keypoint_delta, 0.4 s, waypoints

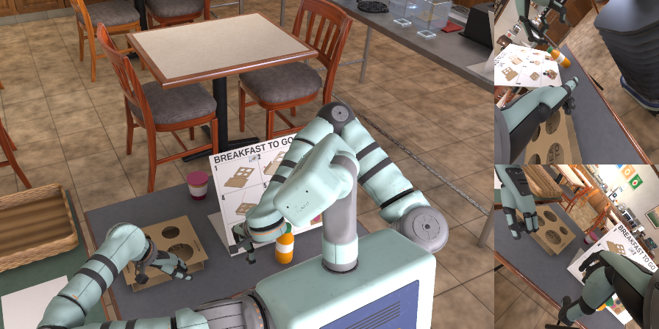R -5 894 833, 1 100 -3, -40 3 91, 34, tips 13 7 93, 13 72 93, 5 37 62. L -194 970 803, -8 99 -6, -80 -10 -59, 0, tips 54 -81 67, 19 -56 81, 4 -58 86. Base. Camera 1853, 0 60 80, 100 -1 0

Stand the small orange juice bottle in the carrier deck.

R552474566477500492524499511t500500500i500500500m500499500 L500500500500500499500500499t500500500i500500500m500500500 B500500500
